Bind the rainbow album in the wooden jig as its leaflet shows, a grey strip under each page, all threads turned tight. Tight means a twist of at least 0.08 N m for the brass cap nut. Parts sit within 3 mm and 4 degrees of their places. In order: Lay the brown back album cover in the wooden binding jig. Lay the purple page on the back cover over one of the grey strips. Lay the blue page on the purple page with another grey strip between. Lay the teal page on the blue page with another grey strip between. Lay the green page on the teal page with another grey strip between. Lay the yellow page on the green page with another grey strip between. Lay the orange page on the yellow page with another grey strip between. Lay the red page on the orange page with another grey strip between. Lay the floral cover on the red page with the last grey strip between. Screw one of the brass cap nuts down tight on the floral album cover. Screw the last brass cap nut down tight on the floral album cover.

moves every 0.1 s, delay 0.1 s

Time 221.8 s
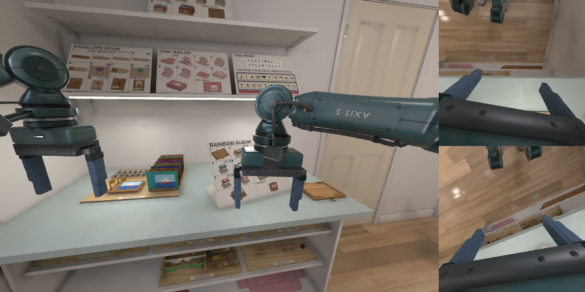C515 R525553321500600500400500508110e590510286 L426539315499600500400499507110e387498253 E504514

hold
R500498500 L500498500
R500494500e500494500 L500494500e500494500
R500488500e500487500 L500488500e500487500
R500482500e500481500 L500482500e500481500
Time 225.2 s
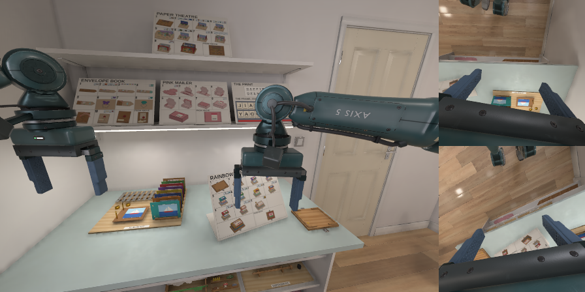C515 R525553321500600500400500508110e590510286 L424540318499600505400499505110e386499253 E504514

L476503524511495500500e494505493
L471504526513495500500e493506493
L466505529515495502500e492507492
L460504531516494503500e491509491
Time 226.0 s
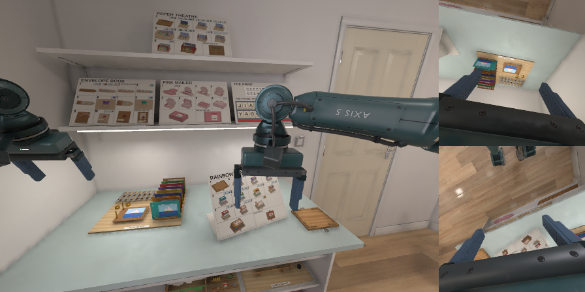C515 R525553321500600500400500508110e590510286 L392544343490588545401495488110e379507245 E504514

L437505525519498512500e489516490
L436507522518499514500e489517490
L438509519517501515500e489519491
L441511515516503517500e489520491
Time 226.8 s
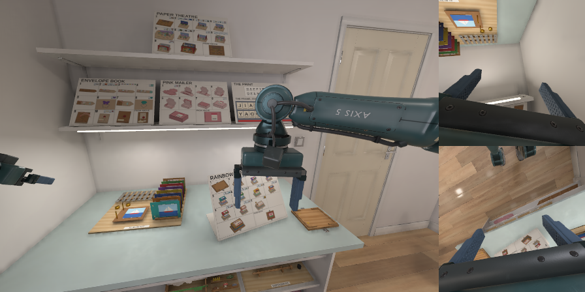C515 R525553321500600500400500508110e590510286 L346553358467550580408462486110e370521239 E504514

L488532506507519523500
L498520508506523530500
L506500510506525538500
L510486510507526544500
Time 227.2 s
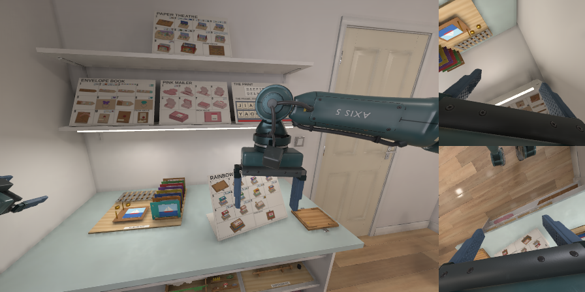C515 R525553321500600500400500508110e590510286 L340564361476531592426432504110e367531238 E504514

L515485509507526547500
L520492507506525548500
L523499504505525548500e498516503
L524508501503525548500e498516505
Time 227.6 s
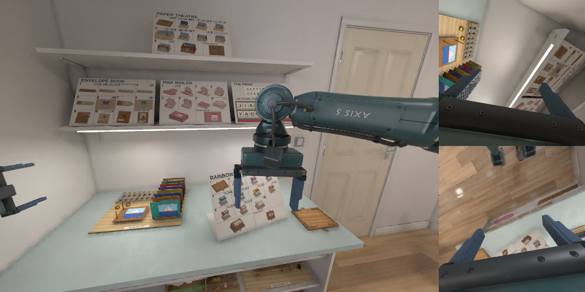C515 R525553321500600500400500508110e590510286 L347559365503513599499401513110e366540239 E504514

L524516498502525547500e498516506
L523523495501526545500e499514507
L521530493500526544500e499512510
L517536490498526543500e499511509
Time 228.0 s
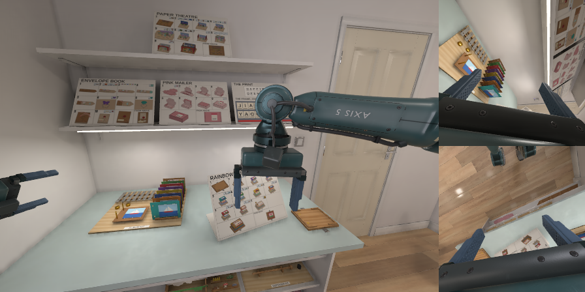C515 R525553321500600500400500508110e590510286 L357567364529522593565424498110e365546242 E504514

L513538487497527541500
L507539485496527539500
L502540483494526536500
L498540481493526534500
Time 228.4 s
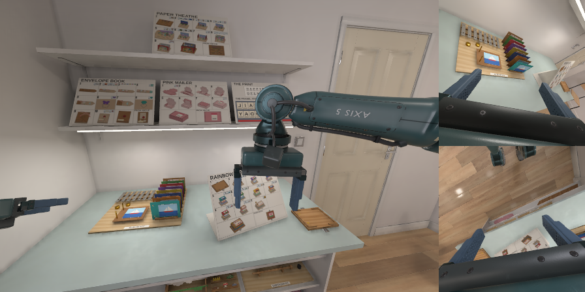C515 R525553321500600500400500508110e590510286 L362583359542548577591472469110e365550246 E504514

L493538480492525532500
L489534479491524529500
Re500500500 L485530478489523526500e502503511
L483526477489522524500
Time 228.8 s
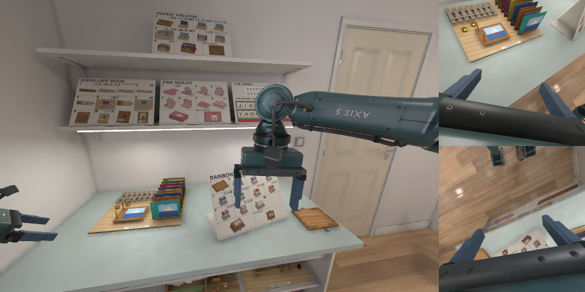C515 R525553321500600500400500508110e590510286 L359598350538575555578506438110e366553251 E504514

L480522477488522524500
L479519477487519521500
L480514479488516517500
L481510480488515515500
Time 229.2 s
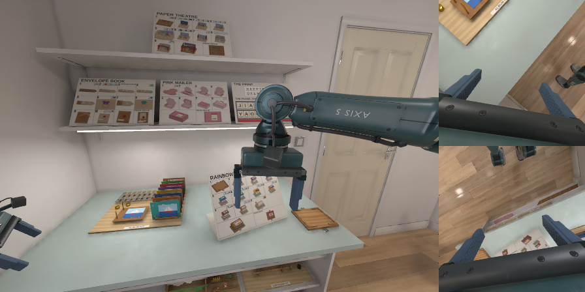C515 R525553321500600500400500508110e590510286 L350607341523592531554514417110e367554255 E504514

L482507482488513513500
L483504484489512511500
L485502486491510509500
L487500487492508508500
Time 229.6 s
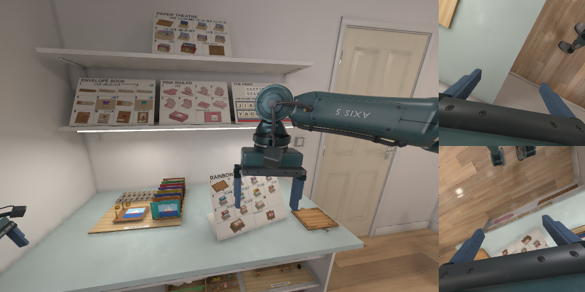C515 R525553321500600500400500508110e590510286 L343609333510599512534508406110e368554258 E504514

L490499490493506507500
L492499492494505505500
L494500494496504504500
L496500496497502502500
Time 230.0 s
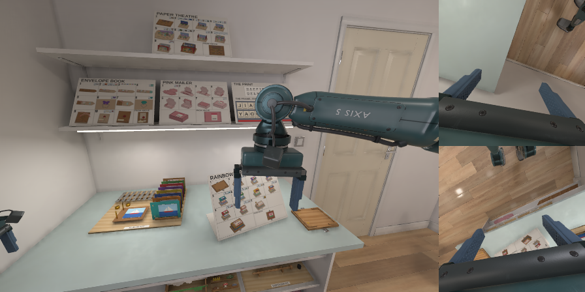C515 R525553321500600500400500508110e590510286 L339609329502600502525501403110e368554259 E504514

L498499498
hold
hold
L500501500
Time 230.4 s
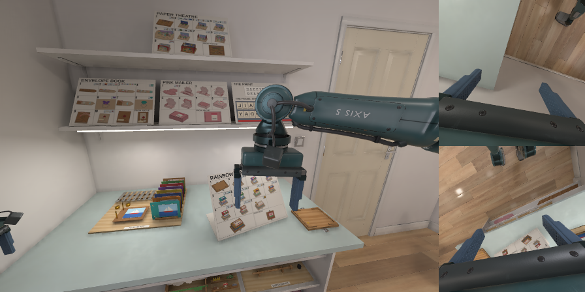C515 R525553321500600500400500508110e590510286 L338609329500600500524500403110e368554260 E504514

R502500501498502502500 L500508500
R506500502496505504460 L500517500500500500480
R510500504493508508460 L500527501
R513500505491510510460 L500532500
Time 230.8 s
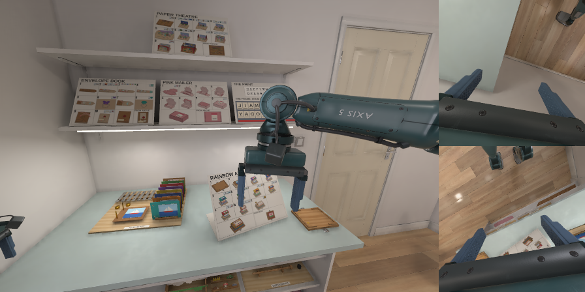C515 R527553322493600494401494514096e593512286 L338616329500600500524500403098e369556260 E504514

R514500506490512511460 L500528500500500501500e501502502
R514499506490512512460 L500518500
R514499506490512512460 L500507500
R515499506490512512460
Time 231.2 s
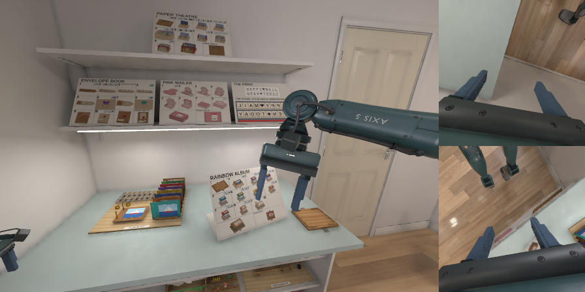C515 R533553325474595483408481533060e601519284 L338624329499600500524500403090e369557261 E504514

R515499506490512512460
R515499507490512511500
R514498507489512511500
R514498507489511512500
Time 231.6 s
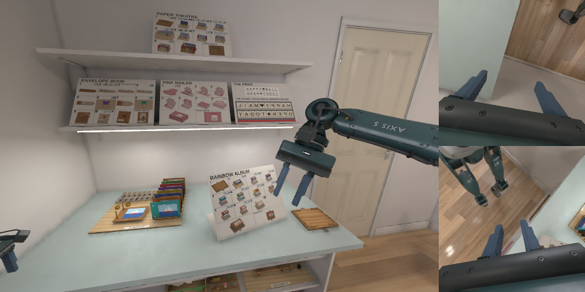C515 R540552327455586475419473553024e607525282 L338624329499600500524500403090e369557261 E504514

R514498508490511512500
R515498508490512511500
R515498508490512511500
R514498508489512512500e510510493
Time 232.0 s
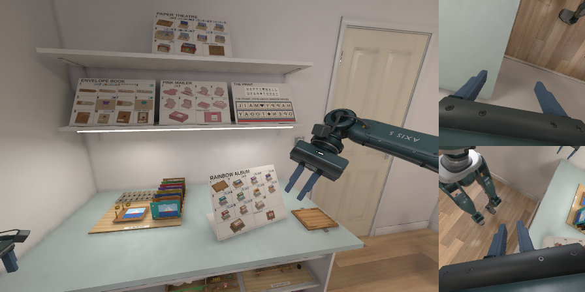C515 R545551330439574473433470568020e610529281 L338624329499600500524500403090e369557261 E504514

R514498508489512512500
R515497509490512511500
R515497509490512511500
R515497509490512512500
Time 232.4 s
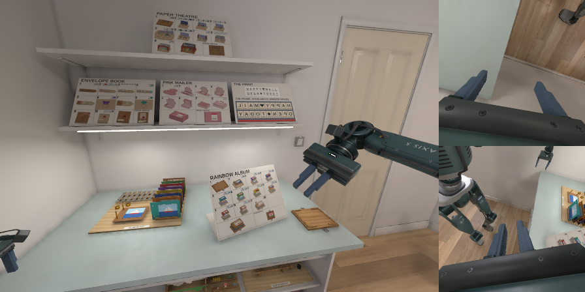C515 R552550334421556476454472584020e615535277 L338624329499600500524500403090e369557261 E504514

R515497509490512512500
R516497510490512512500
R516497509490512512500
R516497510489512512500
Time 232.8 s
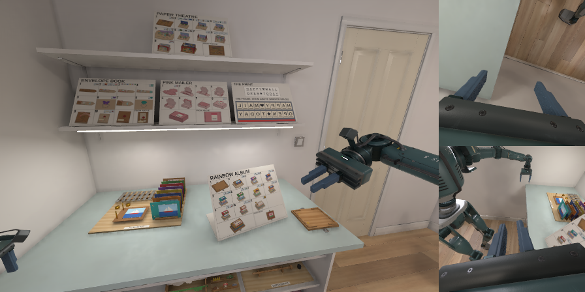C515 R558549338410540483472478593020e618539275 L338624329499600500524500403090e369557261 E504514

R516497510489512511500
R516497510490512511500
R517497510491512511500
R516498510491511511500
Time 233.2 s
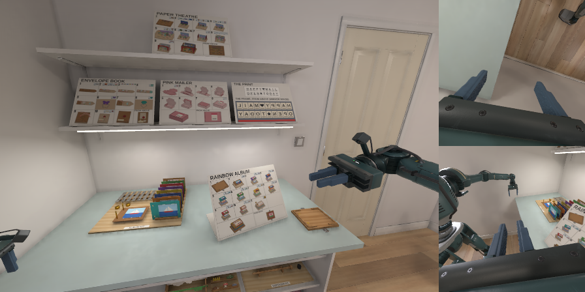C515 R566547343402520497495491599020e622544270 L338624329499600500524500403090e369557261 E504514

R513498508492509509500
R509498506494506507500
R505499503497504504500
hold
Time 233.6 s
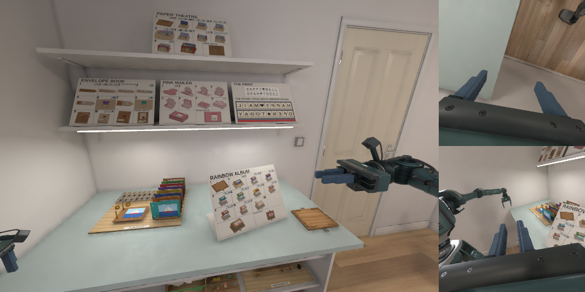C515 R570547345401510505505500600020e624547267 L338624329499600500524500403090e369557261 E504514

hold
hold
B503500499
B511500498
B522500496
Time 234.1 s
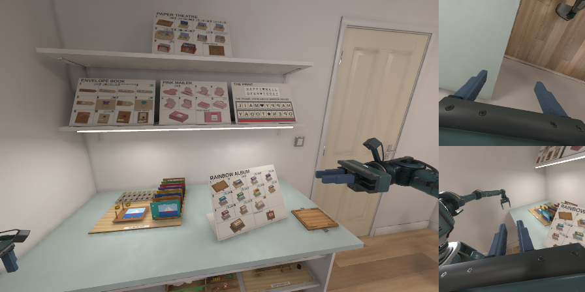C514 R570547345401510506506500600020e624547267 L338624329499600500524500403090e369557261 E504514

B534500493
B544500490
B553500489
B560500488
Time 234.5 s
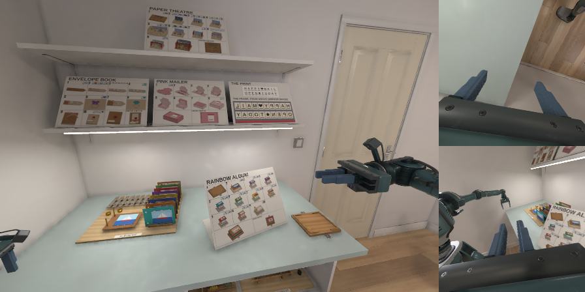C514 R570547345401510506506500600020e624547270 L338624329499600500524500403090e369557265 E504514

B565500487
B567500486
B567500485
B565499486
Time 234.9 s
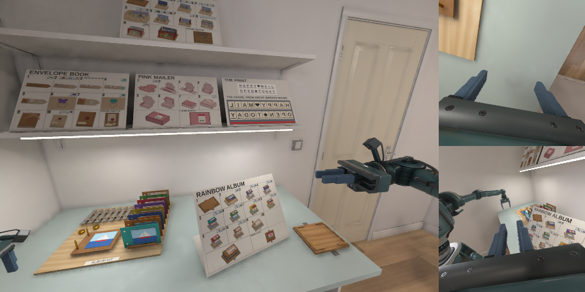C515 R570547345401510506506500600020e624547267 L338624329499600500524500403090e369557261 E504514

B560499487
B554500489
R500499499 B547500490
B537500492
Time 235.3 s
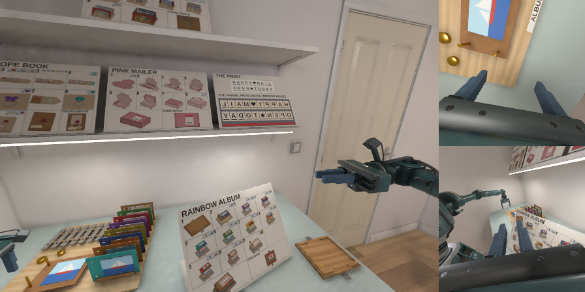C515 R570547345401510506506500600020e624547267 L338624328499600500524500403090e369557261 E504514

B526500494
B514500497
hold
hold
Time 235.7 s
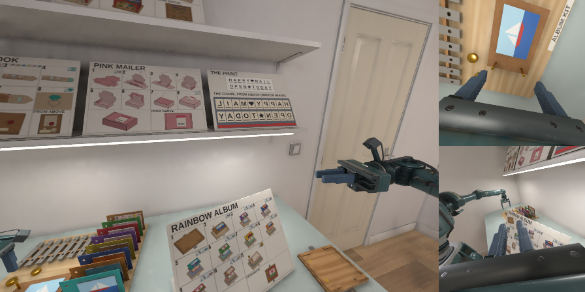C515 R570547345401510506506500600020e624547267 L338624328499600500524500403090e369557260 E504514

hold
hold
hold
E500507
